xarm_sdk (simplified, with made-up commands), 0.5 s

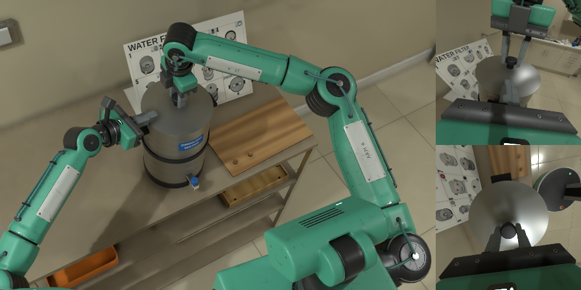R 664 60 337, 0 -1 -100, -98 -17 0, 32. L 637 139 320, 32 -90 -29, -94 -33 0, 0. Base. Camera -99 349 1374, 48 -27 -84, -36 -93 10
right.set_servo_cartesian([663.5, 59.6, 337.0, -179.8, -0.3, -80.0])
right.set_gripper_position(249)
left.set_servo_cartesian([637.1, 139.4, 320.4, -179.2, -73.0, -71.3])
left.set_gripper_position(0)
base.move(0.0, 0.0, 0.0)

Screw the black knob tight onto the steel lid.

right.set_servo_cartesian([663.7, 60.1, 336.9, -179.6, 0.5, -142.2])
right.set_gripper_position(0)
left.set_servo_cartesian([637.1, 138.2, 314.1, -180.3, -72.1, -70.5])
